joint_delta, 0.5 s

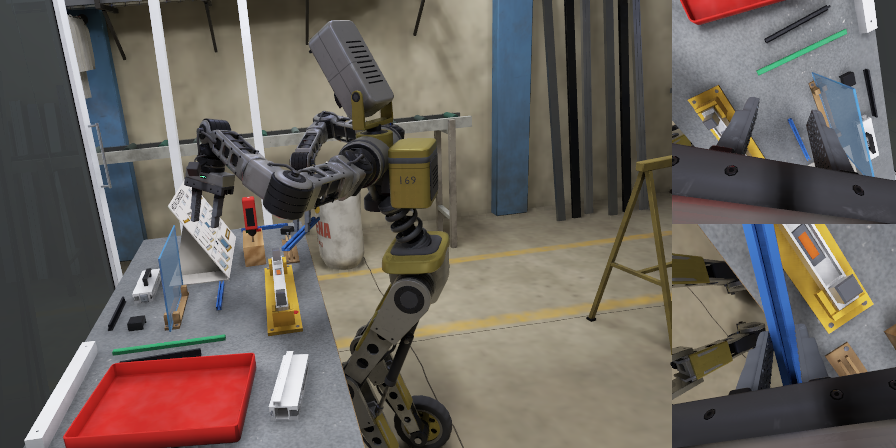R joints 99 33 -107 129 -93 61 4, 301 -34 893, -1 26 -97, 100 3 0, 24. L joints 128 84 -102 118 92 -105 -68, 363 404 1062, 21 14 -97, 96 -19 18, 50. Torso joints 377. Base. Camera -355 1515 1436, 31 -90 -31, -95 -30 -8

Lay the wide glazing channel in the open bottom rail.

R500501500501499499500476 L500499500500500499501500 B524504646
